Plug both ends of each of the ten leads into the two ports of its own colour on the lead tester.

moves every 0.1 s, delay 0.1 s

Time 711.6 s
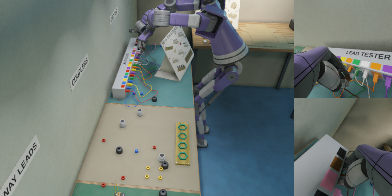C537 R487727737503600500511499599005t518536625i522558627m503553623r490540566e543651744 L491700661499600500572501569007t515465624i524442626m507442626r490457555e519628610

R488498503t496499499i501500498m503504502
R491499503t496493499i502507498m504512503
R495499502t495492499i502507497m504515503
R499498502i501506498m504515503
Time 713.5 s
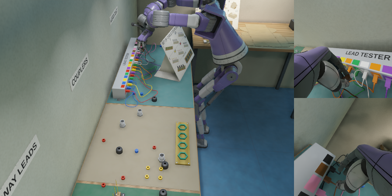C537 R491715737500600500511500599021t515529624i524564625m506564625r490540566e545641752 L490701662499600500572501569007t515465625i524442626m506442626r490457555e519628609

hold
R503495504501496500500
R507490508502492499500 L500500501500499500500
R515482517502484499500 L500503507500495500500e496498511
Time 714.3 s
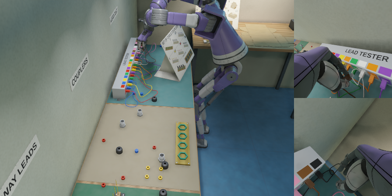C537 R501705747500600503476497597021t515529624i524564625m506564625r490540566e559628773 L489704669499600500558501582007t515465625i524442626m506442625r490457555e515631624

R528476528500475499500 L495519545500469500500
R521483520500481499500 L496522540500472500500
R514488513500487500500 L497526534500476500500
R507494506 L498529521500484501500
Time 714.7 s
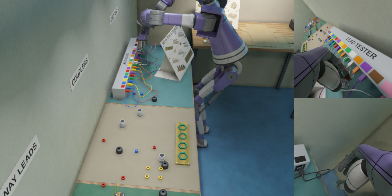C537 R511696758500600502447498585021t515529624i524564625m506564625r490540566e575623787 L488713686500600499519501598007t515465625i524442626m506442625r490457555e515643648

L498528509501493501500
R500500500500500499500 L498527502
Re499496498 L497523500e502511507
L496514500
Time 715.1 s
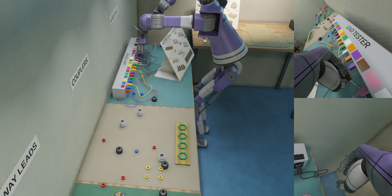C537 R512695759500600502444498583021t515529624i524564625m506564625r490540566e576622788 L487724690500600499509501600007t515465625i524442626m506442625r490457555e517650653

L496506500
hold
hold
hold
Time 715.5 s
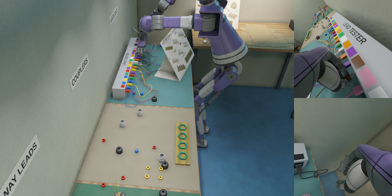C537 R512695759500600502444498583021t515529624i524564625m506564625r490540566e576622788 L486726690499600500509501600007t515465625i524442626m506442625r490457555e517651654

hold
hold
L500499499
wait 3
L499500500t501480492
L497500501
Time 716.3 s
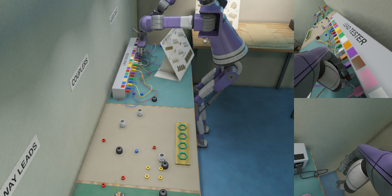C537 R512695759500600502444498583021t515529624i524564625m506564625r490540566e576622788 L486726690499600500509501600007t515465625i524442626m506442625r490457555e517650654

L495501501500500499500
L494501501500501499500
L494500501
L494500500
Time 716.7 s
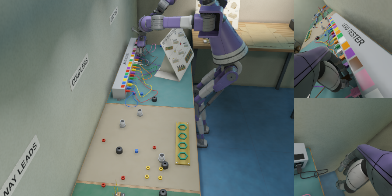C537 R512695759500600502444498583021t515529624i524564625m506564625r490540566e576622788 L484726690500600500510500599007t515465624i524443625m506442625r490457555e518651655

L495501500501500505500
L497502500501500509500
L497501501501500510500
L497501501501500507500
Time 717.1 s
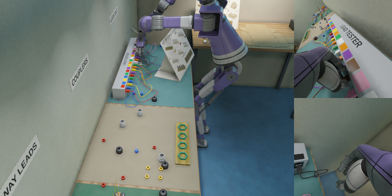C537 R512695759500600502444498583021t515529624i524564625m506564625r490540566e576622788 L483727690493600500510500599007t514465624i524443625m506442625r490457555e517651654

L497501501501500504500
hold
Lt504480493
hold
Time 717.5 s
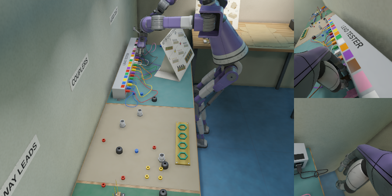C537 R513695759500600502444498583021t515529624i524564625m506564625r490540566e576622788 L483727690489599501510500599007t513465624i524443625m506442625r490457555e517651653

hold
L496500500
hold
Lt505479493
L496501500
L496501501
L496501502
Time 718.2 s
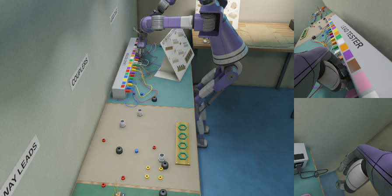C537 R513695759500600502444498583021t515529624i524564625m506564625r490540566e576622788 L483727690489599501510500599007t513465625i524443625m506442625r490457555e517651653

L496500501
hold
hold
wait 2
L495499501500500497500
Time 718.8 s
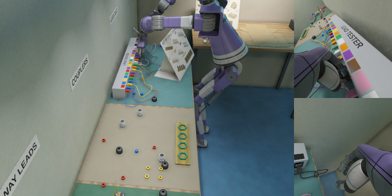C537 R513695759500600502444498583021t515529624i524564625m506564625r490540566e576622788 L483727690489599501510500599007t513465625i524443625m506442625r490457555e517651653

L494498501500500494500t506479492i498511496
L493498501499500492500
L493498501499500493500
L494499501500500496500
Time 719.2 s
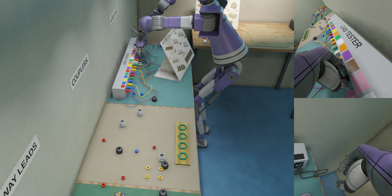C537 R513695759500600502444498583021t515529624i524564625m506564625r490540566e576622788 L482727690498600500510501599007t513465624i524443625m506442625r490457555e518652656

hold
hold
L494500501t507476490i498513495m500511495
L492500501t508472488i497515494m500513494
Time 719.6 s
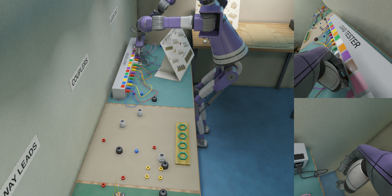C537 R513695759500600502444498583021t515529624i524564625m506564625r490540566e576622788 L482726691501600500510500599007t513465624i524443626m506442625r490457555e518652656

L490500501
L489500501i497516493
R498501500 Lt506472487i498514494m499514493
hold
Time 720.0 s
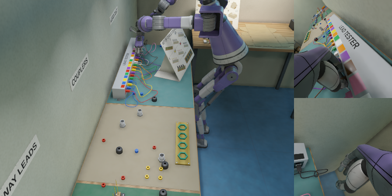C537 R513695759500600502444498583021t515529624i524564625m506564625r490540566e576622788 L481726691501600499510501600007t512464624i523443625m507442625r490457555e518652657

hold
L492500500t504486495i500508497m499507497
L494500500t501500500i501500500m499500500
L497501500t501501500i500499500m500499500
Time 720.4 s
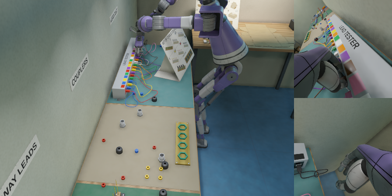C537 R513695759500600502444498583021t515529624i524564625m506564625r490540566e576622788 L481726691500600499510501600008t511465624i522442626m507441626r490457555e518652657

L501501500t501501500i500498500m500499500
L505502499t501501500i500498500m500498500
L508503499500501499500t501502500i500497500m500497500
L509503499t501505500i500495500m500495500r500501504
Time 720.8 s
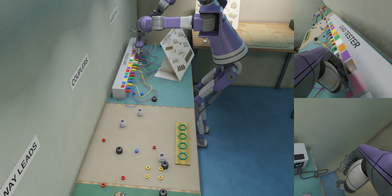C537 R512695759500600502444498583021t515529624i524564625m506564625r490540566e576622788 L483727691500600500510500599013t512467624i522439626m507439626r490457555e518652655

L507502500t502504500i501496499r500503506e500497497
Lt502503500m499498499r500503507e500496500
L500500500i501499500m499500500r500501506
Lt501500500r500500505
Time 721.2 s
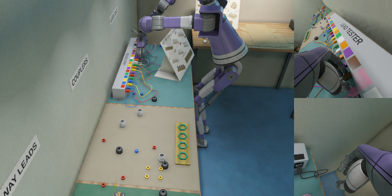C537 R512695759500600502444498583021t515529624i524564625m506564625r490540566e576622788 L484728690500600499511500599020t514471624i523436625m506435625r490460563e518651655

hold
hold
L501500500
L501499500501500500500
L501499500
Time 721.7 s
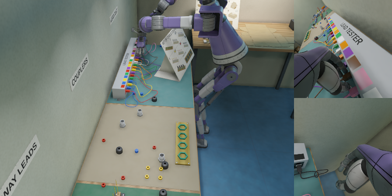C537 R512695759500600502444498583021t515529624i524564625m506564625r490540566e576622788 L485728690500600500511500599020t514471624i524435626m506435626r490460566e518651655

hold
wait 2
Lt504492501i498505500m498510497
hold
Li498505500m499510496
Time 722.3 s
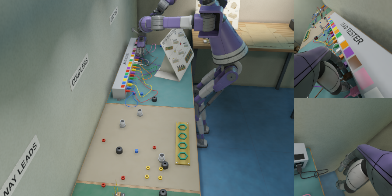C537 R512695759500600502444498583021t515529624i524564625m506564625r490540566e576622788 L485727690500600500511500599014t516468625i523437626m505440624r490460566e517651654

Li499505500m500509497
Lt502495499i499505500m500508497
Lt503492497i499505499
Lt503491497i499506499
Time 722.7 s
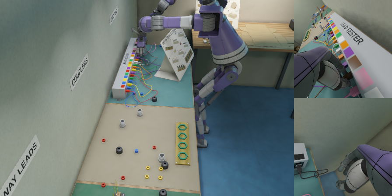C537 R512695759500600502444498583021t515529624i524564625m506564625r490540566e576622788 L485727690500600500511500599006t518466626i521441626m504448622r490460566e517651654

Lt503490497i500508499
Lt503486496i500508498
Lt503484495i500509497
hold
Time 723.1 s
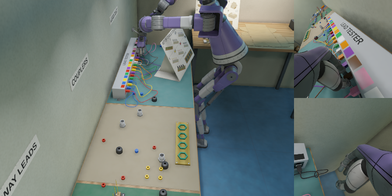C537 R512695759500600502444498583021t515529624i524564625m506564625r490540566e576622788 L485727690500600500511500599005t519466625i521443627m504449622r490460566e517651654

hold
L499500500
L497500500
L495500500
L492499500
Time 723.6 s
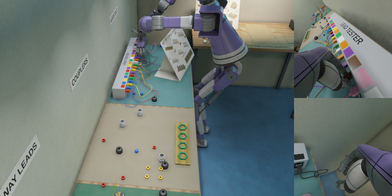C537 R512695759500600502444498583021t515529624i524564625m506564625r490540566e576622788 L485727691501600500511500599005t518465625i521442627m504449622r490460566e518651655

L489499501
L487499501
L487499501t502496499i500501499m501504497
L485499501t504494499i500500499m501507495
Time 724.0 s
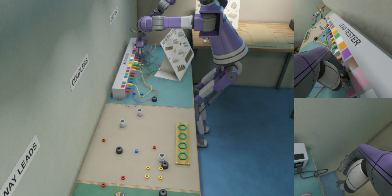C537 R513695758500600502444498583021t515529624i524564625m506564625r490540566e576622788 L483727691501600500511500599005t517465625i521441627m504448622r490460566e518652656

L486500501t505492498
L487500501t506490497m501505497
Lt506488497
Lt505487496i500501499
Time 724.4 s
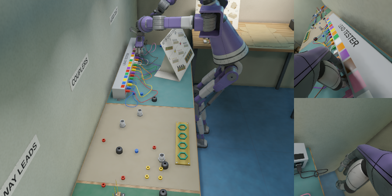C537 R513695758500600502444498583021t515529624i524564625m506564625r490540566e576622788 L482727691502600500511500599005t520464625i521439626m504447622r490460566e519653658

hold
hold
L489500499t494504499i502502499m502494503
L491500499t493509499i502497499m503487504
L496499498t493510499i502497499m503485505
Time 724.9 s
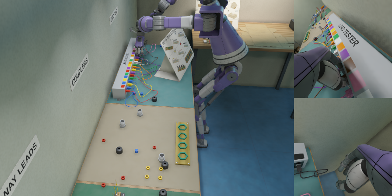C537 R513695759500600502444498583021t515529624i524564625m506564625r490540566e576622788 L482727691502600500511500599009t516466624i523438626m504445622r490460566e519653657

L500498497t497507500i502497499m503484504
L503491496t500502500m503484504
L507483498500501500500i500500501m503492501
L509476499t501499500m501499500
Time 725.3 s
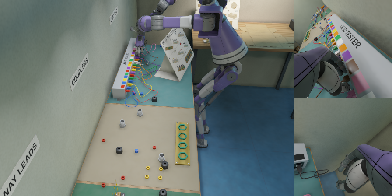C537 R512695759500600502444498583021t515529624i524564625m506564625r490540566e576622788 L483724690500600500511500599025t514472624i525435625m508428627r490460566e517650654

L509475500t501499500i499501500m499506499
L506481500m498507499e498485495
L503488500
L501494500
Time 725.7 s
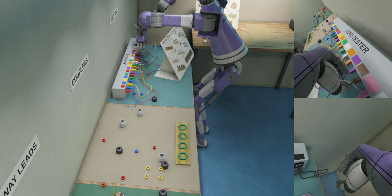C537 R512695759500600502444498583021t515529624i524564625m506564625r490540566e576622788 L486716690500600500511500599020t515471624i524436625m507435626r490460566e516644651

hold
hold
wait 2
R501498498497499501500 L500493500
R502495495493496503500 L500483499
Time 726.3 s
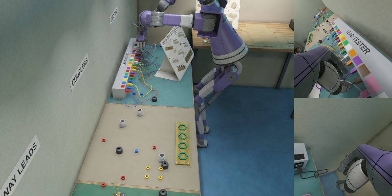C537 R512695759500600502444498583021t515529624i524564625m506564625r490540566e577622788 L486715690500600500511500599020t515471624i524436625m506435625r490460566e516643651

R506494492485493505500 L500470494502504502500
R510494490477491506500 L498463486504509504500e497466470
R512495489473490505500 L495468471508518506500e498459448
R512495489473490504500 L493481460511525507500e502466430
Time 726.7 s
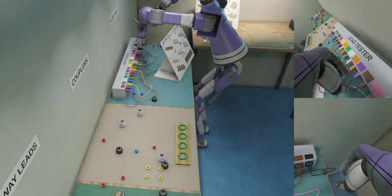C537 R515693754494597478436513576021t515529624i524564625m506564625r490540566e591626797 L485703687496600504520496598020t515471624i524436625m506435625r490460566e515631639

R509497491478492503500 L493491453514529507500e508485413
R505497494485494502500 L492492453515530506500e517499407
R503499497493497501500 L492494453516530505500e528507407
L491494453516530504500e539510410
